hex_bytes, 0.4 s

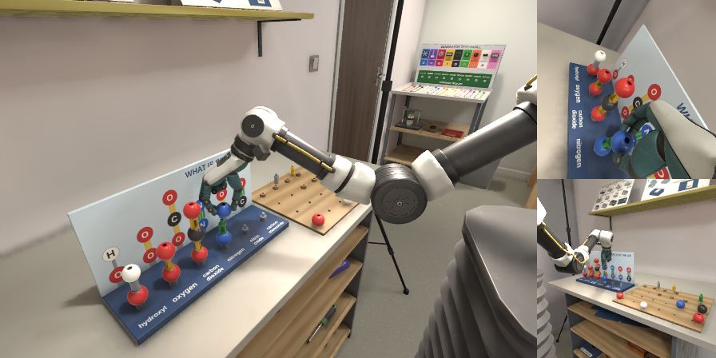R -116 378 582, 1 100 0, -98 1 -20, 29, tips 15 25 124, 24 70 125, 5 69 125, -10 43 56, -22 42 51. Base. Camera 520, -1 46 89, 100 2 0

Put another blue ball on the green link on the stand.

8288448097F88097F8D827F3804801800800800800800800800800800800800800800800800
